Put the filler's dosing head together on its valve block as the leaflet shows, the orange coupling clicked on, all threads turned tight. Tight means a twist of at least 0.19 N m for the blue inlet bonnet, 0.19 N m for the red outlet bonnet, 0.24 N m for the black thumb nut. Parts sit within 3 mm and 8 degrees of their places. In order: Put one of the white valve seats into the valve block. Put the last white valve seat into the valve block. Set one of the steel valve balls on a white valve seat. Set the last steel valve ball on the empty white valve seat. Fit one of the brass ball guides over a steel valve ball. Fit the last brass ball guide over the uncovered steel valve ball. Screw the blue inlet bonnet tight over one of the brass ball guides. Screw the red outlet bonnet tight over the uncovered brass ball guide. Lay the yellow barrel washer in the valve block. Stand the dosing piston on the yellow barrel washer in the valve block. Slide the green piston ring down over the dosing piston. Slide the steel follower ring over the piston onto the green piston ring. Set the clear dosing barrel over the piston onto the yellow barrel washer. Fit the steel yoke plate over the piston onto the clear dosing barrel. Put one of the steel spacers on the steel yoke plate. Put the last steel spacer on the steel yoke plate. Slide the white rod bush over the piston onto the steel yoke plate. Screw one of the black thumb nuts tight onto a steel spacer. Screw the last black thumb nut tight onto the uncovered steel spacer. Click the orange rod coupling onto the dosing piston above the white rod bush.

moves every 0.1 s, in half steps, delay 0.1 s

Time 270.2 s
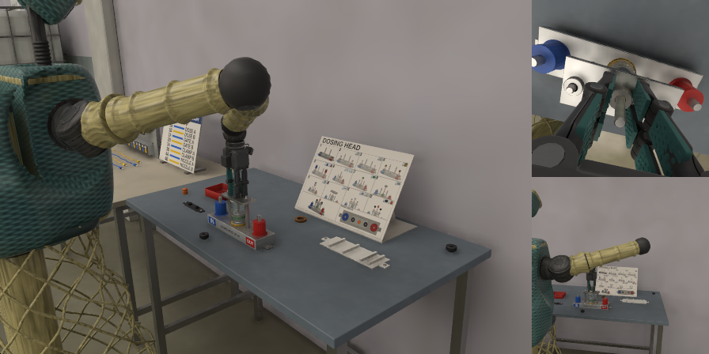C517 R473627624500600500558500419022e487527512

R500500500498500499510
hold
hold
hold
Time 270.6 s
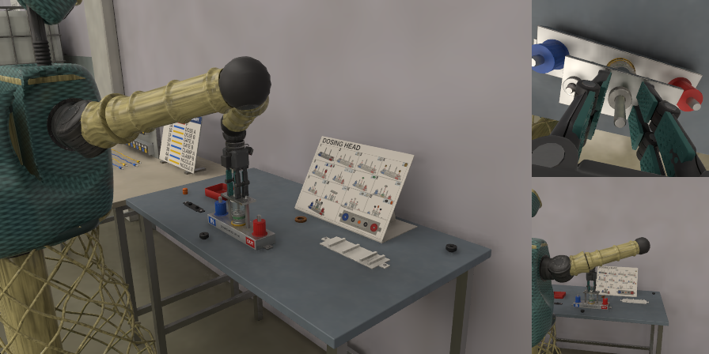C517 R473627624500600500558500419033e487526513

hold
R499500502
hold
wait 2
R498488499
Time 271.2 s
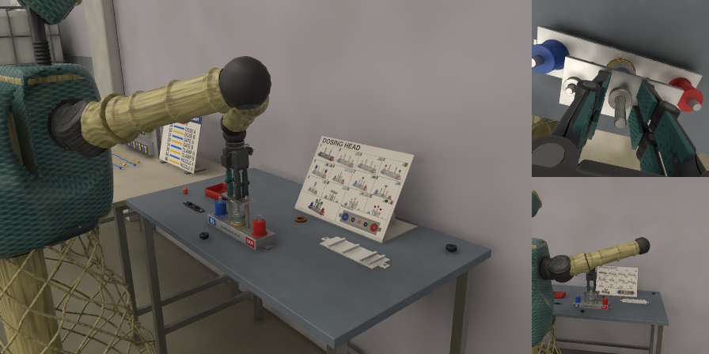C517 R473627624500600500558500419033e487526513

R497474501
R499454502
R499440502e487492478
R499436502
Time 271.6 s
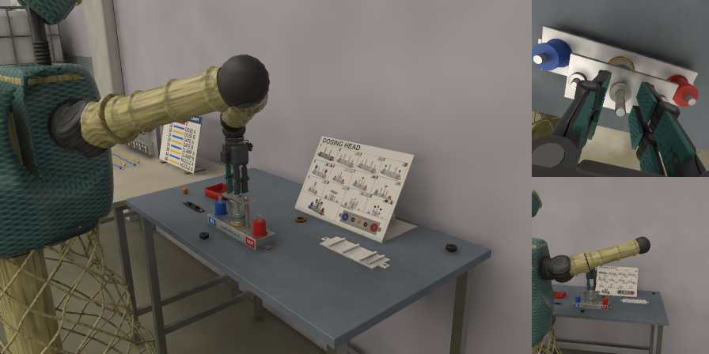C517 R473620624500600500558500418033e485524510

R499444502
R501460503
R499476502
hold
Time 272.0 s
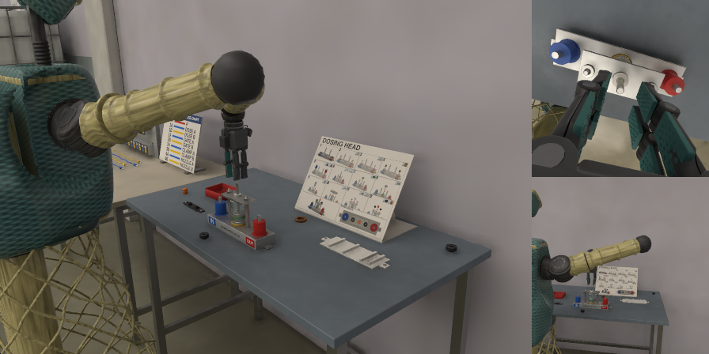C517 R473609624500600500558499418033e483522508

hold
hold
hold
R499498502
B500500504
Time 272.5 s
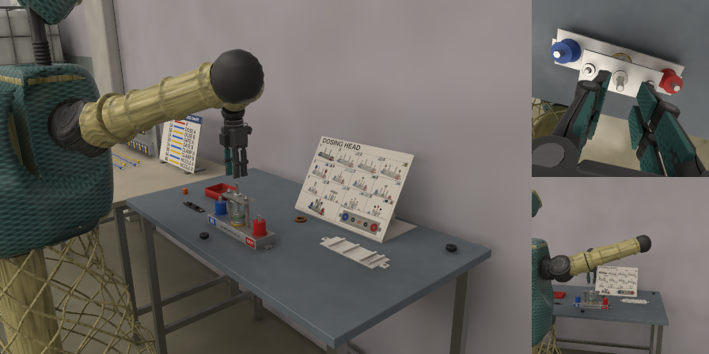C517 R473609624500600499558499418033e483522508

B500500511
B500500520
R498500503500498500500 B500500529
R498500503 B500500537
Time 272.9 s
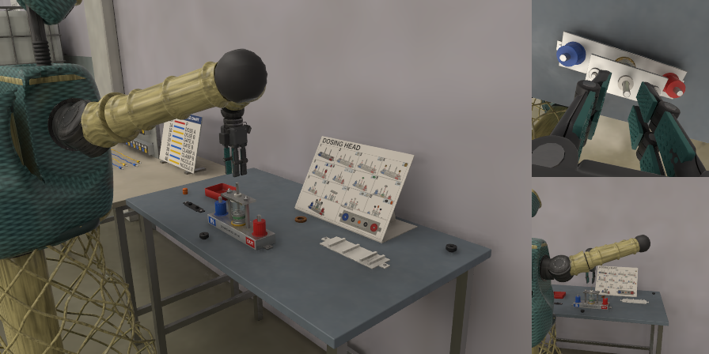C517 R472609630500600500561500421033e488522517

B500500544
B500500551
B500500558
R498500503 B500500564
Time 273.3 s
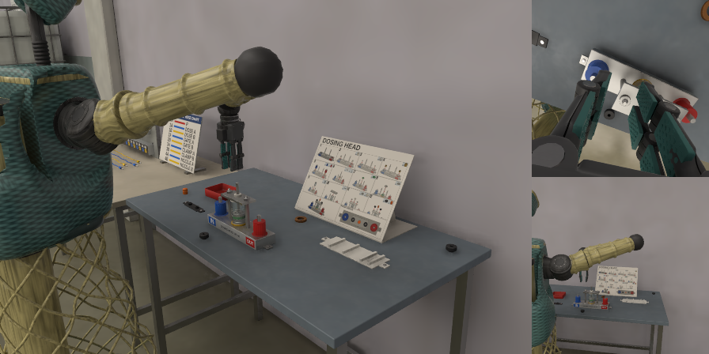C517 R467609650500600500572500431033e499522542

B500500569
B500500573
B500500577
B500500580
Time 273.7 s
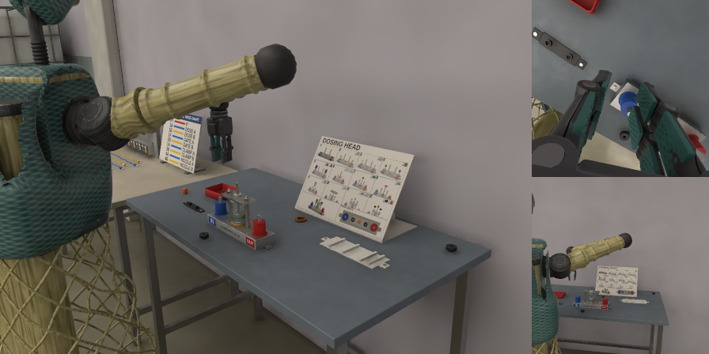C517 R456609675500600500584500445033e507522571

B500500583
B500500583
R497498501 B500500584
B500500583
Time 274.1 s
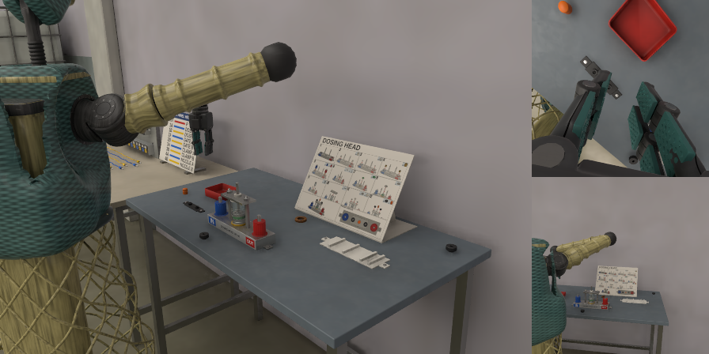C517 R431609708500600500595500470033e508521627

B500500582
B500500578
B500500575
B500500572
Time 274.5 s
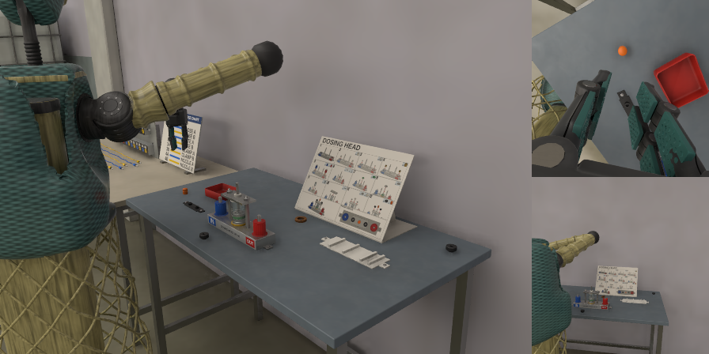C517 R407609728501600500600499491033e501521659

B500500566
B500500560
B500500555
R501500498 B500500548
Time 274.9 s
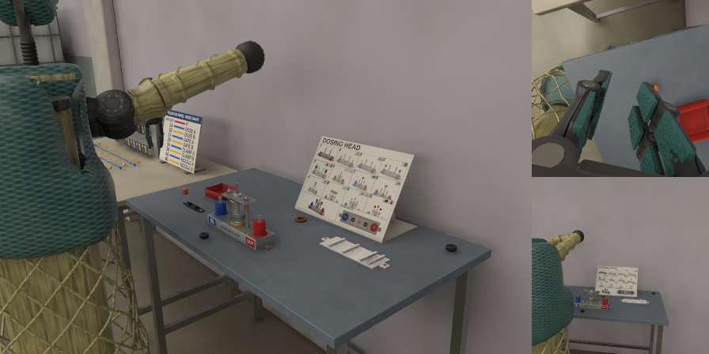C517 R377609742501600500599499513033e482521699

B500500541
B500500533
R501498498 B500500525
B500500516
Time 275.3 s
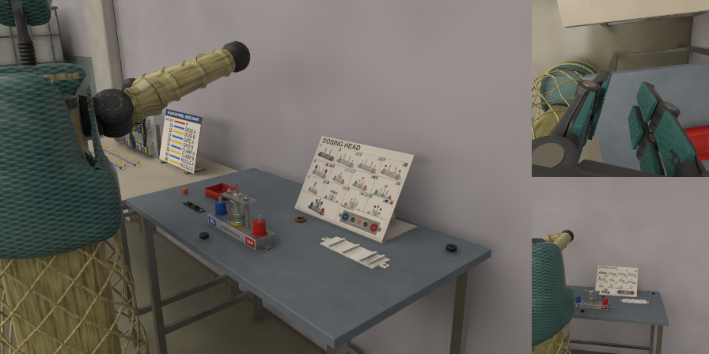C517 R361609747501600500597499525033e472522715

R501498498 B500500508
B497500502
R501500498 B488500500
B476500500
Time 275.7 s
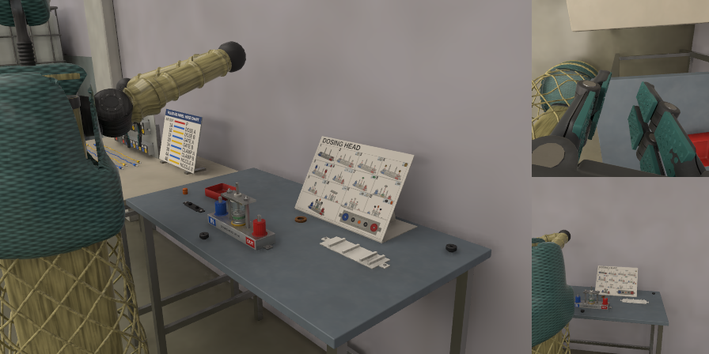C517 R358609747501600500596499527033e470522716

B465500500
B455500499
B447500500
B441500500
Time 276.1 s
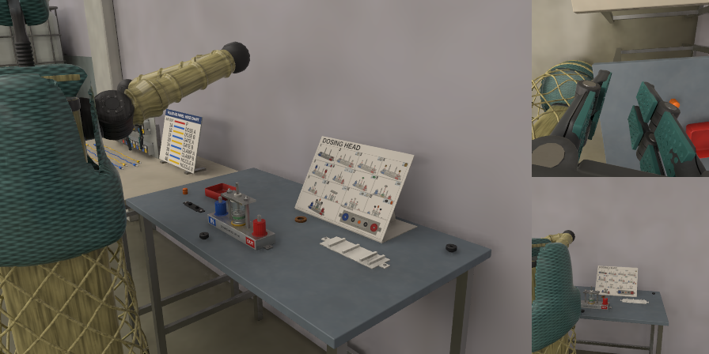C517 R363609734501600500596500527033e475522703

B436500500
B434500500
B434500501
B435500501
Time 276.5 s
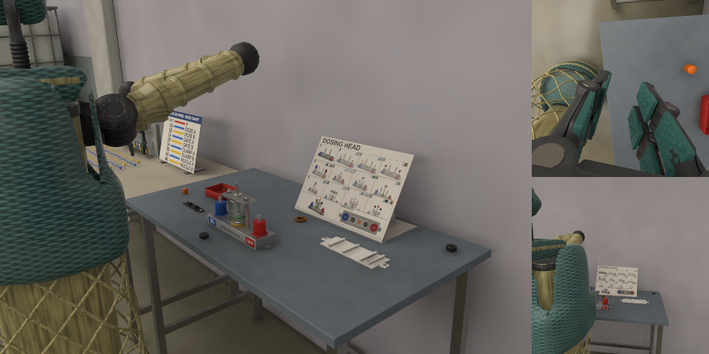C517 R373609705500600500596500527033e486522671

B439500500
B445500500
B453500500
B461500500
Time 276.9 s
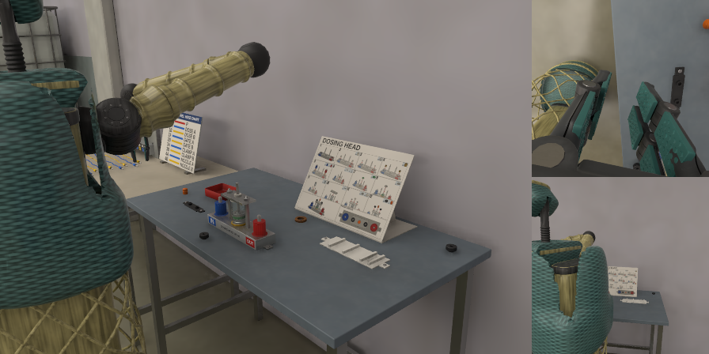C517 R381609681500600500596500527033e494522648

B472500500
B484500500
B495500499
B500500492
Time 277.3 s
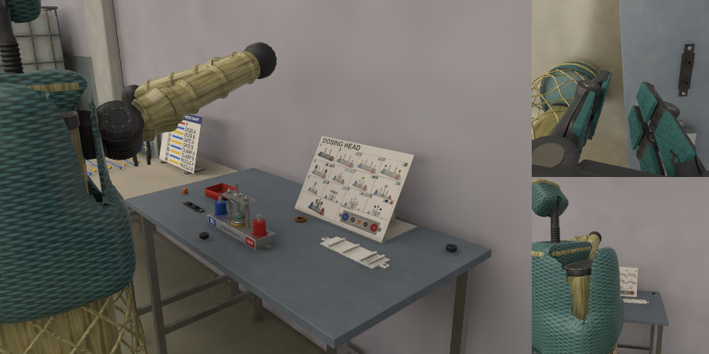C517 R384608671500600500596500527033e496522641

B500500482
B500500470
R504496493 B501500460
B501500451
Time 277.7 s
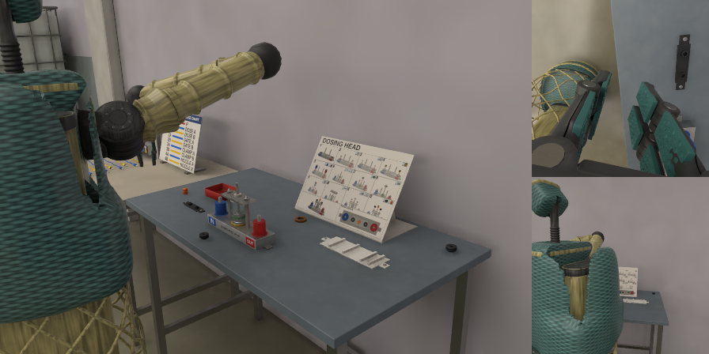C517 R393609669501600500598500521033e505522628

R499500502500502500500 B500500443
R500500500 B500500435
B500500429
R499498497 B500500424
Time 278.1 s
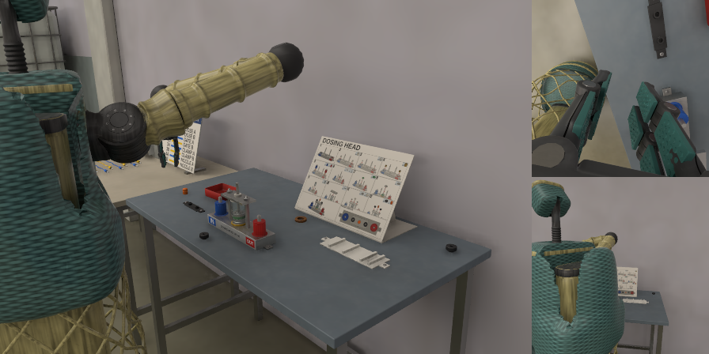C517 R418609660500600500600500502033e522522598

B500500422
B500500420
B500500420
B500500422
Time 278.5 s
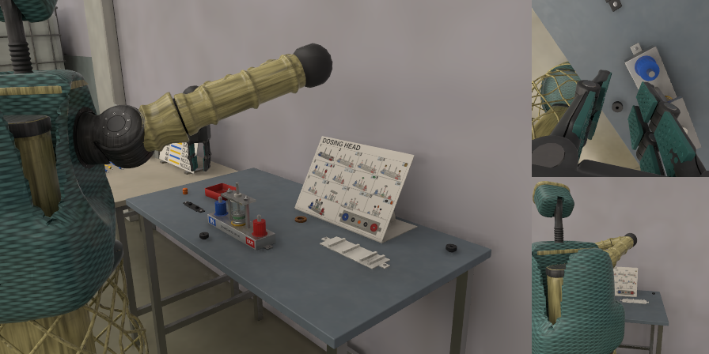C517 R448609641500600500598500478033e534522556

R498500499 B500500425
B500500430
B500500435
B500500443
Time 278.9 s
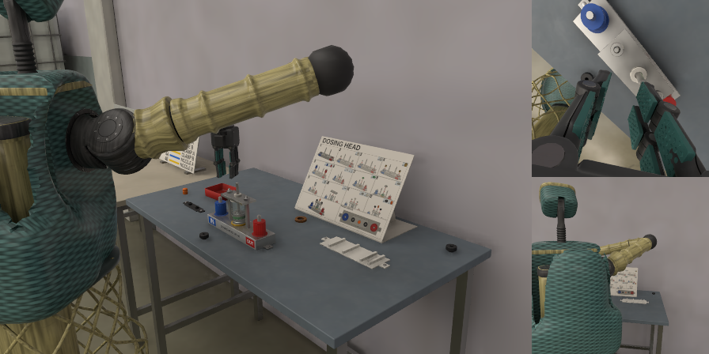C517 R468609620500600500592500460033e536523525

R498498503 B500500452
B500500462
B500500472
R496500502 B500500483
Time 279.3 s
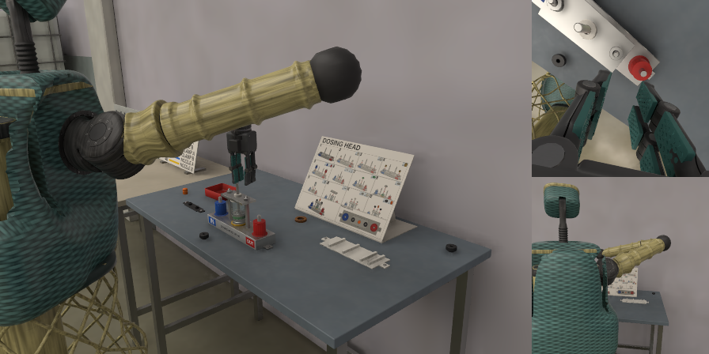C517 R481609602500600500585500447033e534522498

hold
R498500503
hold
hold
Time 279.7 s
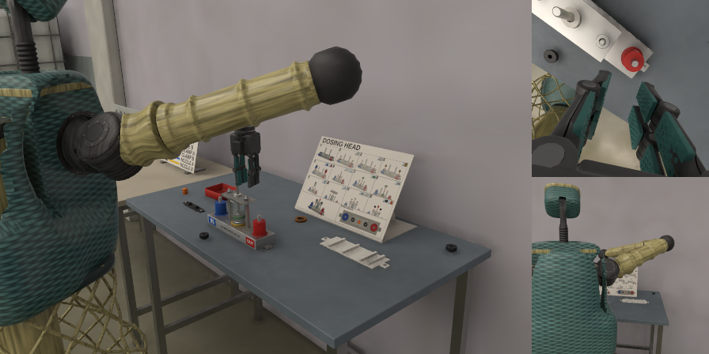C517 R483609598500600500583500444033e533522493

hold
R497492501500498500500
R493486503500494500514
R483494509500484500500
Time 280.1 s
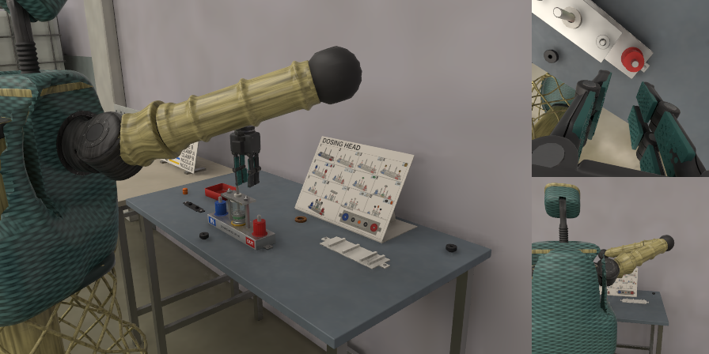C517 R482608599500600500584500445033e533521493

R471508513500470500500
R457526521500452500500
R445538525500438500500e504482570
R436544529500430500500e503486588
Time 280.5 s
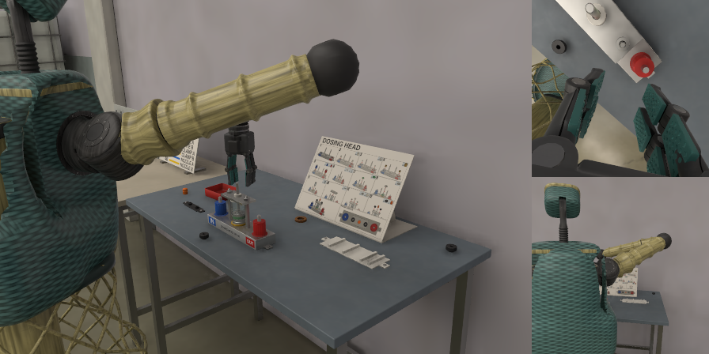C517 R475611602501600500595499470047e533517505

R432548531501424503500e499488598
R431556533501422503500e496492607
R431566533502422501500e494500615
R436576529502428501500e492514614
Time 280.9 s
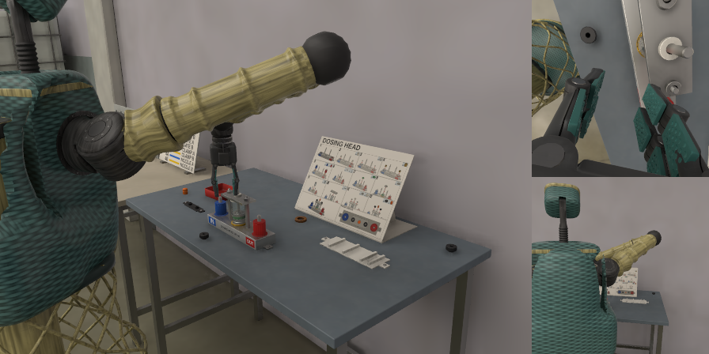C517 R463620607500600499598500519047e532515522

R442582526500436500500e494526611
R449584523502444501500e488534605
R457578521502450501500e487534591
R466566514502460501500e490532571
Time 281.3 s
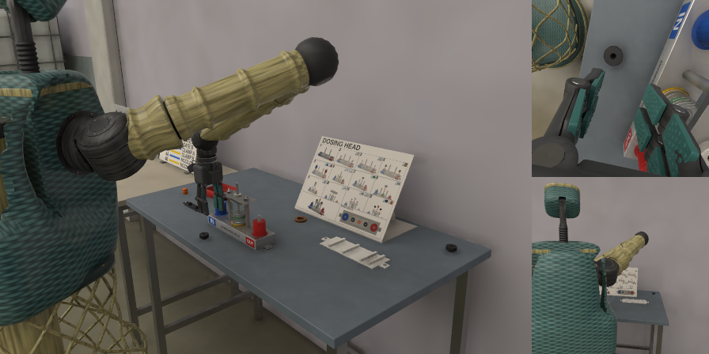C517 R448640613500600500575500566047e529521552

R475552511502472501500e491528553
R487538506500484500500e497522533
R495524501
R498510499
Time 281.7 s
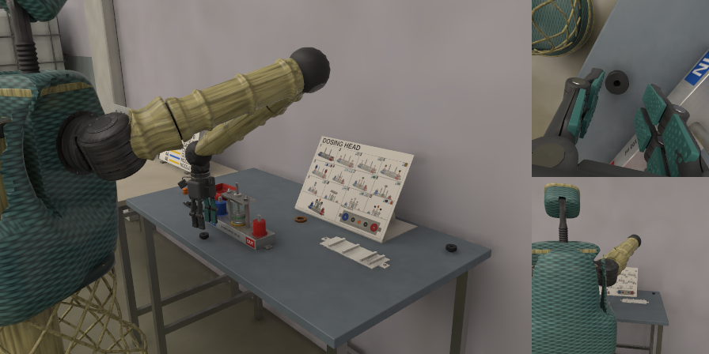C517 R444650615500600500561500579047e527526561

R500502500502500501500
hold
hold
R496506500
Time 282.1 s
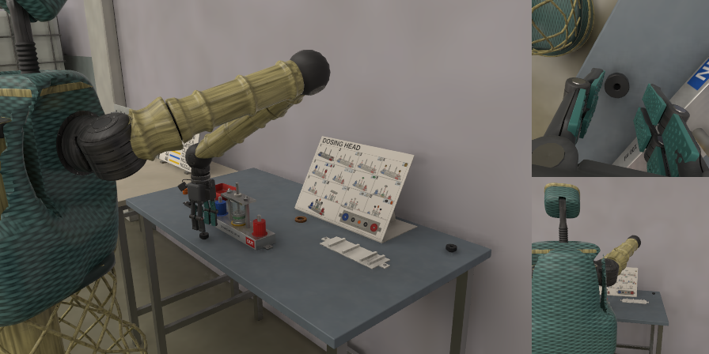C517 R444651615500600500561500579047e527526560

R494514499
R493526496
R493534496
R497530498
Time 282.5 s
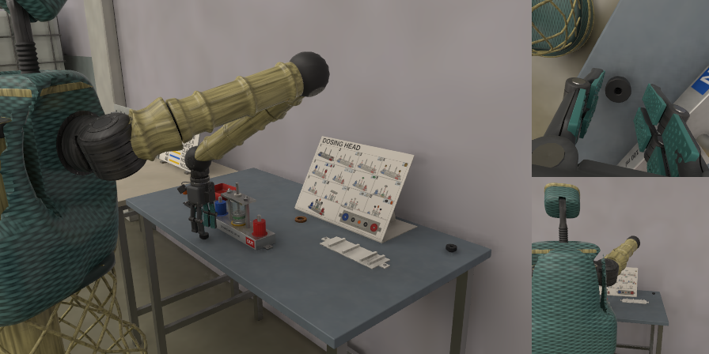C517 R443655615500600500561500579047e527529563

R498518499
R500508500
hold
hold
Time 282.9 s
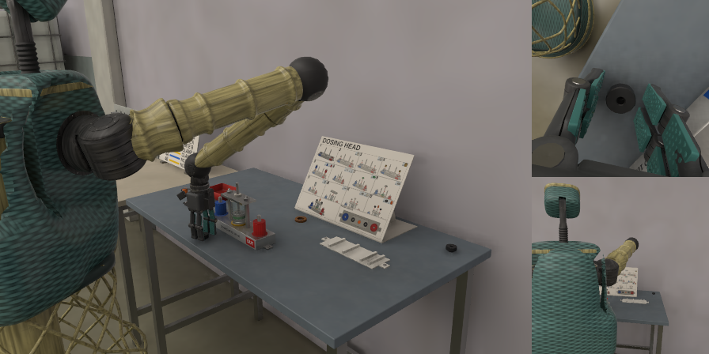C517 R443659615500600500561500579047e527530565

R500500500500500500477
hold
hold
hold
